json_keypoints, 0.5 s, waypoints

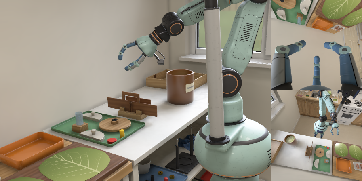R 340 208 394, 69 37 -62, -12 91 40, 55, tips 0 -42 147, 27 16 147, -27 16 147. Base. Camera -477 1252 666, 57 -77 -29, -81 -58 -5
{"arm": {"points": [257.0, 163.9, 468.9, 344.4, 174.4, 379.2, 335.3, 242.0, 409.1], "thumb": [0.0, -42.5, 146.8], "index": [27.4, 15.9, 146.9], "middle": [-27.4, 15.9, 146.9]}, "base": [0.0, 0.0, 0.000]}

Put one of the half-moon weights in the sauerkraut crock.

{"arm": {"points": [316.8, 169.4, 404.0, 388.0, 188.8, 306.0, 398.1, 229.8, 334.7], "thumb": [0.0, -27.2, 146.8], "index": [23.2, 13.2, 146.9], "middle": [-23.2, 13.2, 146.9]}, "base": [-0.1, -0.1, 0.000]}
